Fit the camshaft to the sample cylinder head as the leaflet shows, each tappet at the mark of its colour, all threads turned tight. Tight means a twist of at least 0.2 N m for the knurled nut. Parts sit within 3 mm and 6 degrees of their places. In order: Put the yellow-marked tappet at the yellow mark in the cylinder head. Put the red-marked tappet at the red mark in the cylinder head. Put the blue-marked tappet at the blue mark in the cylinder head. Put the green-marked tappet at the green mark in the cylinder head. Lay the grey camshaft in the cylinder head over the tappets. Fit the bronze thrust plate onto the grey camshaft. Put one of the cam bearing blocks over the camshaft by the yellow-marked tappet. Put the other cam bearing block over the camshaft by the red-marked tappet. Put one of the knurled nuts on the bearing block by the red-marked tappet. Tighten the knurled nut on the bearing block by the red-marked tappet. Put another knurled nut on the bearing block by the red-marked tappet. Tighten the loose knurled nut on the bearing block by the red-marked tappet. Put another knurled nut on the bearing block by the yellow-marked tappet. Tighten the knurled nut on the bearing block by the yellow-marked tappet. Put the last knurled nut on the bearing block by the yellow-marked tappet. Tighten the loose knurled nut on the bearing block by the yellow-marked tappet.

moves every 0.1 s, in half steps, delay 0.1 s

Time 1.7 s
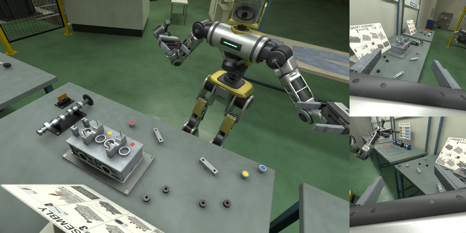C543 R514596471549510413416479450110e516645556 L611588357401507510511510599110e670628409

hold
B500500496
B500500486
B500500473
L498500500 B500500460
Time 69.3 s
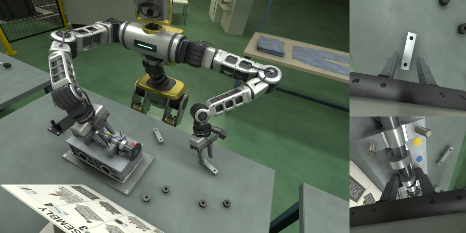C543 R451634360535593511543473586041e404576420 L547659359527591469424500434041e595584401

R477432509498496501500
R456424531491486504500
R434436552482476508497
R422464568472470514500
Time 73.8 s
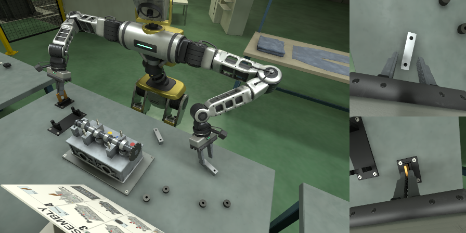C543 R365652444487596474411500545004e370589530 L547659359527591469424500434041e595585401

R542416444
R553426430
R559438422
R562446418
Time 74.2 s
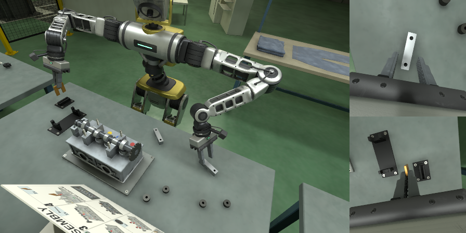C543 R373633433486596474411500545004e363583517 L547659359527591469424500434041e595585401

R565450417e480438384
R565454415e495434382
R566458413
R568462411
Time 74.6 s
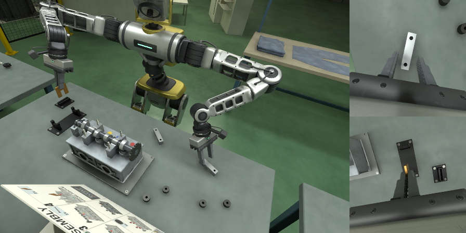C543 R388622415486596474411499545004e358569491 L547659359527591469424500434041e595584401

R568466411
R568468411
R570474412498500500500e549466396
R570482412e556472402
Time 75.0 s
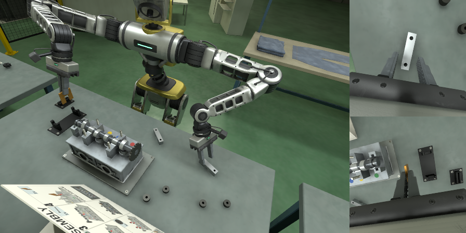C543 R403614395487596475411499545004e365560465 L547659359527591469424500434041e595585401

R563498416
R553518430
R530534460
R507542487
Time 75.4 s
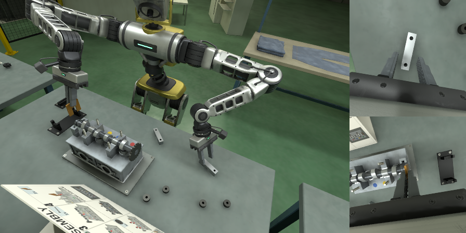C543 R418614377487596474411500545004e377557445 L547659359527591469424500434041e595584401

R498530500
hold
hold
hold
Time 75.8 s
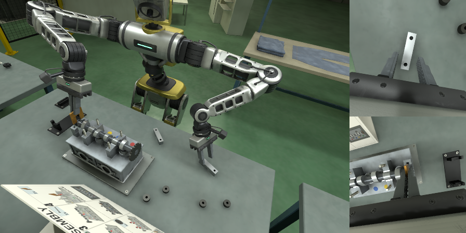C543 R419620375487596474411500545004e378560443 L547659359527591469424500435041e595584401

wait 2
R498500500
R499504498
R500508498
R500510500
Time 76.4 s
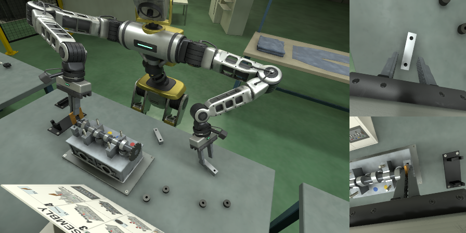C543 R419620375487596474411500545004e377560443 L547659359527591469424500434041e595584401

R500510500
R500510500
R500510500
R500510500
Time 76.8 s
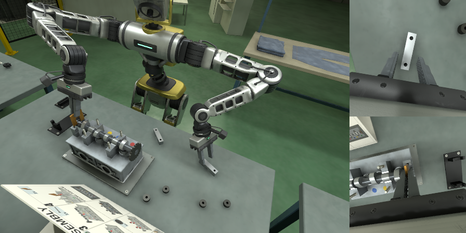C543 R419623375487596474411500545004e377561442 L547659359527591469424500434041e595584401

R500510500
R500510500
R500510500
R500510500
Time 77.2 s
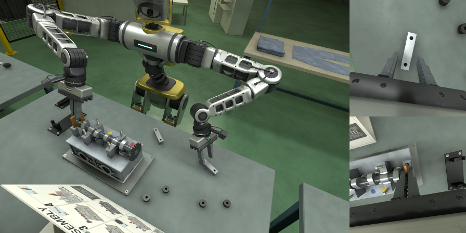C543 R419625375487596474411500545004e377562442 L547659359527591469424500434041e595584401

R500510500
R500510502
R501510502
R500510500
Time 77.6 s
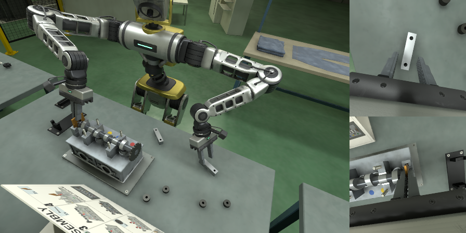C543 R419627375487596474411500545004e377563442 L547659359527591469424500434041e595584401

R500508500
hold
hold
R500502500500500500514
hold
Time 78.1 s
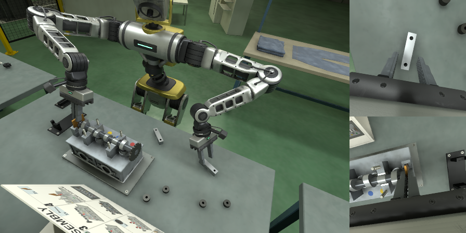C543 R419628375487596474411500545004e377564442 L547659359527591469424500434041e595584401

hold
hold
R505480503500498500500
R510446509500496500500
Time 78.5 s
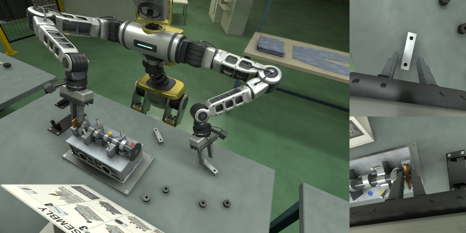C543 R419629375487596474411500545018e377564441 L547659359527591469424500434041e595584401

R536434521498490500504e508460510
R576452534498482500500
R605484541496474499507
R616512540496468499500
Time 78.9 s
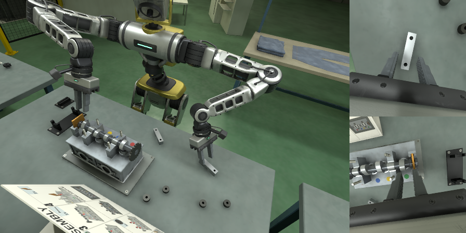C543 R427617380489595472407501538022e379557442 L547659359527591469424500434041e595584401

R616532538496464499508
R615544537494460499500
R611554534494460499505
R610560532494460499500e561522449
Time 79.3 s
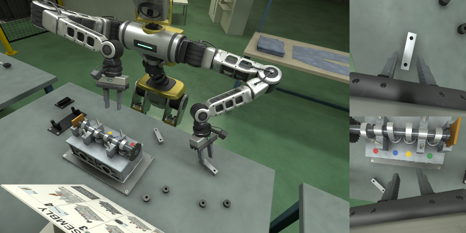C543 R453623389498594466401502511037e388557433 L547659359527591469424500434041e595584401

R606566531494460499500e567526450
R602570528494460501500
R597578525494464501500
R588586519496468501500
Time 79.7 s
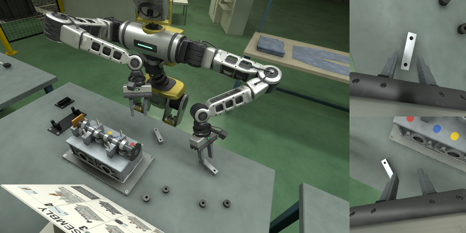C543 R477638396509593463402501480042e404564422 L547659359527591469424500434041e595584401

R570586510496474499500
R543580500496482499500
R521558497498490500500e525534491
R507526497
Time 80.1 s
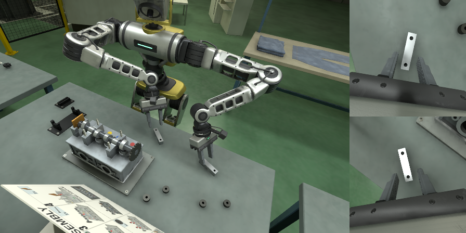C543 R492656399516591463408500461042e418576416 L547659359527591469424500434041e595584401

R500504498
hold
hold
R501516494
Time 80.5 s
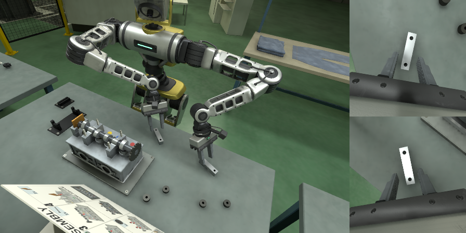C543 R493660398516591463408500460042e419578415 L547659359527591469424500434041e595585401

R504530491
R504528493
R501520494500500500460e500522498
R500512498500500500460e496520501
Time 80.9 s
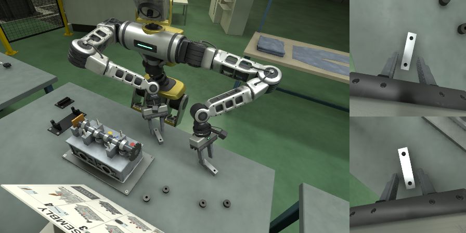C543 R494664397516591463408500460042e421581415 L547659359527591469424500434041e595585401

R500504498500500500470
hold
hold
hold
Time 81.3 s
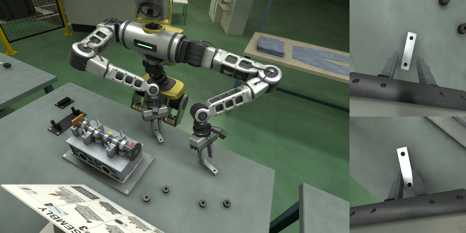C543 R494666397516591463408500460020e420584415 L547659359527591469424500434041e595584401

R498472500500502500500
R497440497500506500500
R485414492500514500500
R474398490500520500500
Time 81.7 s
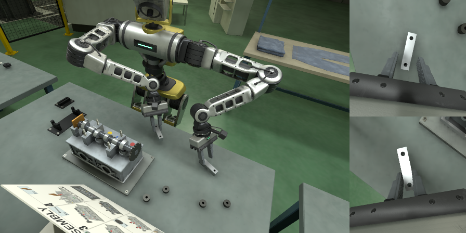C543 R493657396515591462407500463020e419580415 L547659359527591469424500434041e595584401

R459394482500526500500e469432517
R444400477500532500500
R433406472500536500500
R425412468500538502500
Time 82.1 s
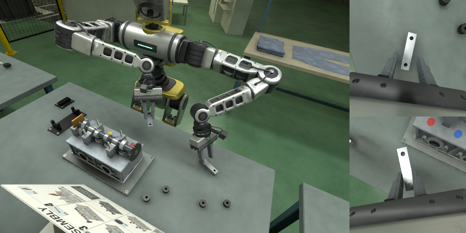C543 R483634392507591460401500484020e411567419 L547659359527591469424500434041e595585401

R418420464500538502500
R412426463500540500500
R407434460500540500500
R403444459500536500500
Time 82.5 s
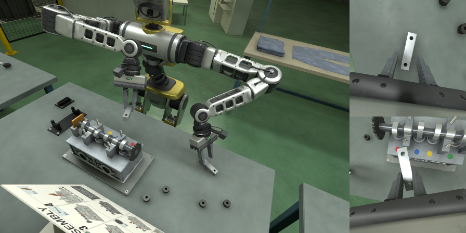C543 R464616384495591460401500514020e400558426 L547659359527591469424500434041e595585401

R397458457500534502500
R397474457500532502500
R410510462500526500500
R431544471500520500500
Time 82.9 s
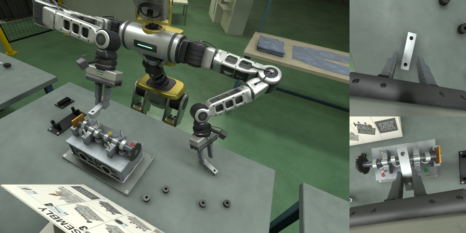C543 R442609374485591463408500538020e391555433 L547659359527591469424500435041e595585401

R461556483
R487550495498504501500e497516495
R500530500
R504508501500500500500
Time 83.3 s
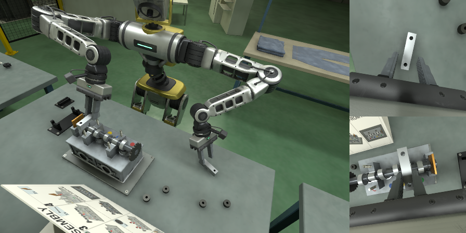C543 R435620371481591463411500545020e387561433 L547659359527591469424500434041e595584401

R502500500
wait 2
R502502500
R502504500
R502508500
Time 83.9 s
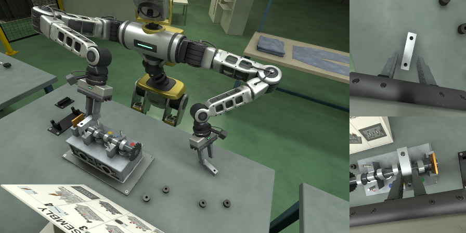C543 R435621371482591464411500545020e387561433 L547659359527591469424500434041e595584401

R500510500
R500510500
R500508500
R500510502
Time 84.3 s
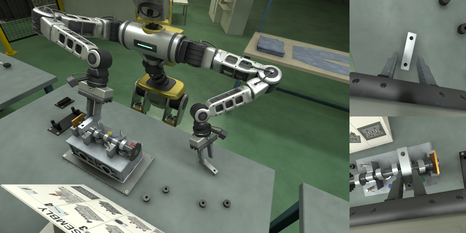C543 R435622371482591463411500545020e387562433 L547659359527591469424500434041e595584401

R500510500
R500510500
R500508500
R500510500
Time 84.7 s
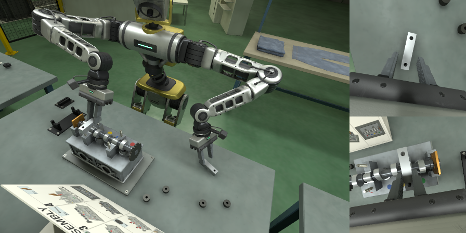C543 R435625371482591464411500545020e387563432 L547659359527591469424500434041e595584401

R500510500
R500508500
R502508500
R500510500
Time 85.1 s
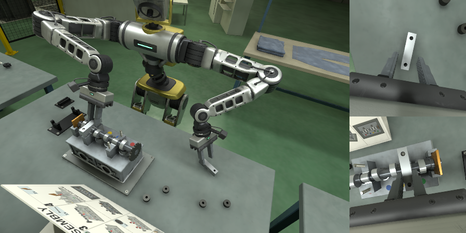C543 R435627371482591464411500545020e387564432 L547659359527591469424500434041e595584401

R500510500
R500510500
R500508502
R500504502
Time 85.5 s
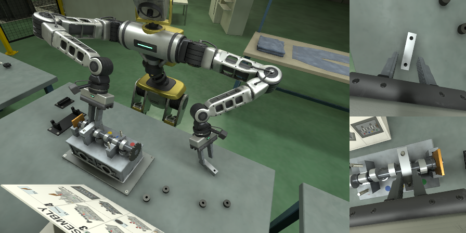C543 R435629371482591464411500545020e387565432 L547659359527591469424500434041e595584401

R500502500
hold
hold
R502502500500500500510
R502502500500500500507
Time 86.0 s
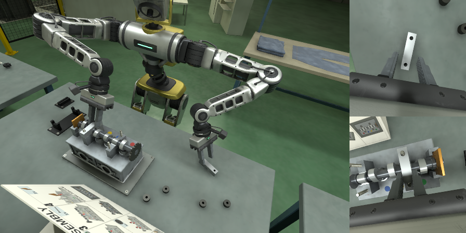C543 R435630371482591464411500545020e387566431 L547659359527591469424500434041e595584401

hold
hold
R499484504 L502508499
R500454508500498500500 L505522497
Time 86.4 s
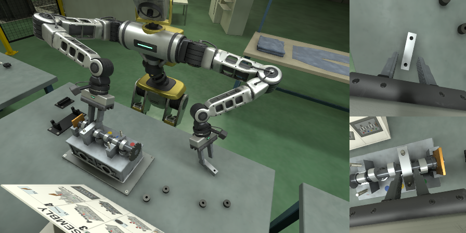C543 R435630371482591464411500545027e387566431 L547660359527591469424500435041e595584401

R485438519500496500510 L505530495
R458438531500490500500 L503526497
R429454539498486500514 L502516499500500500460
R412476543498484501500
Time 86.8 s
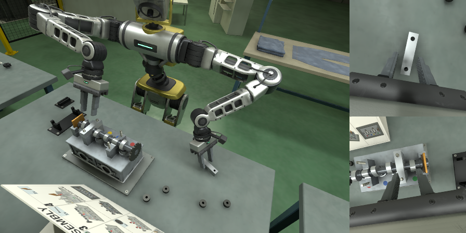C543 R429617377484591462408500540049e382560438 L548665358527591469424500434041e594584399

R408500542500482502500e433512591
R411524537500484500500e442524589
R430540529500488500500
R457550519500490500500
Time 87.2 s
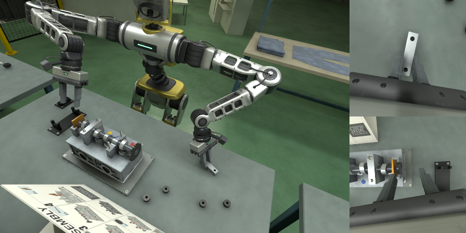C543 R409619385488591459404500529049e367563457 L548666358527591469424500434020e594584399

R480542508
R493520503
R500504502500500502500
hold
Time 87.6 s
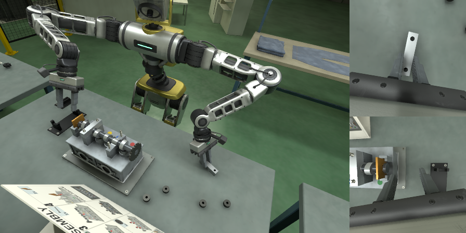C543 R405626387490591459403500525049e363568463 L548666358527591469424500434020e594585399

hold
hold
L496470499500504500500
L490440500500508500500
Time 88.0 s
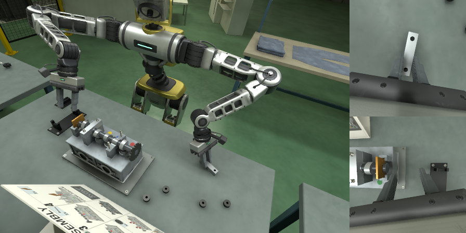C543 R405626387489590459403500525049e363568463 L548665358527591469424501435020e594585399

R500500500 L467420500500514500500
L445412499500522500500
L425412497500530500500
L412418498500536500500
